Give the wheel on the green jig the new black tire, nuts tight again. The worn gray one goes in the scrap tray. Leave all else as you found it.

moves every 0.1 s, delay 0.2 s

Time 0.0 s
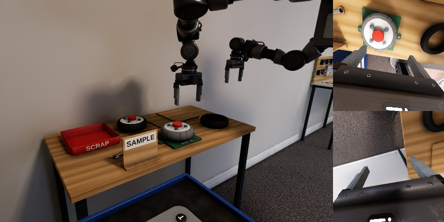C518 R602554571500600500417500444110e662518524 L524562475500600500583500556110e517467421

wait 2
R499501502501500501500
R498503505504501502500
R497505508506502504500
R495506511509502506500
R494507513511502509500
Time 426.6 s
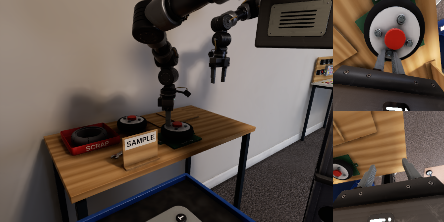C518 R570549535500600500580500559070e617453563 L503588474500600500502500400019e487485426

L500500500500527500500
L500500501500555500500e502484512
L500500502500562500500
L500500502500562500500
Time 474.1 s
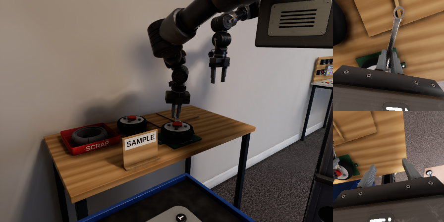C518 R570549535500600500580500559070e617453563 L512586498493598517599505510013e499496432

L512500498500522500500
L511500497500521500500
L511500497500521500500e498493502
L511500496500521500500
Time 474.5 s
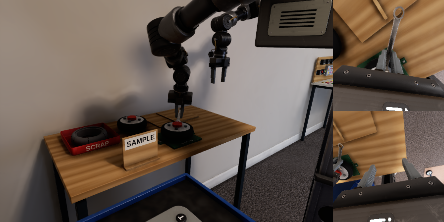C518 R570549535500600500580500559070e617453563 L517586498498598519598505481013e498495432

L511500495500522500500
L510500494499521500500
L510500493499522501500
L510500493499522501500
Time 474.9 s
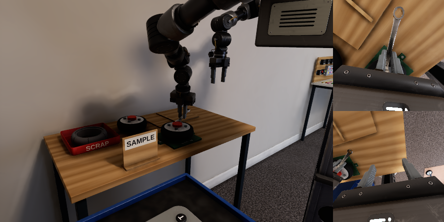C518 R570549535500600500580500559070e617453563 L521586497503598519591505458013e497493432

L509500492500522500500
L508500491500521500500
L508500490500522500500
L508500490499522501500
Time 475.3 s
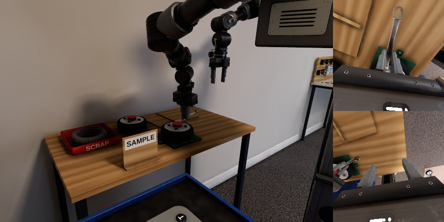C518 R570550535500600500580500559070e617453563 L525586494508598517574505432013e497492432

L507500489499522501500
L506500488499522501500e498491503
L505500488499522500500e497490502
L505500487499523500500
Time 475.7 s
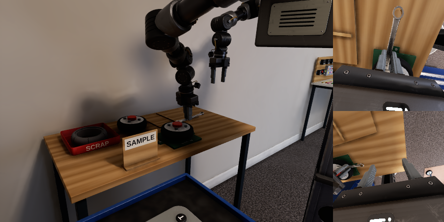C518 R570550535500600500580500559070e617453563 L528586491512598515555506417013e495490432

L504501487499523501500
L503501487499522501500
L502501487499522501500
L501500486499523500500
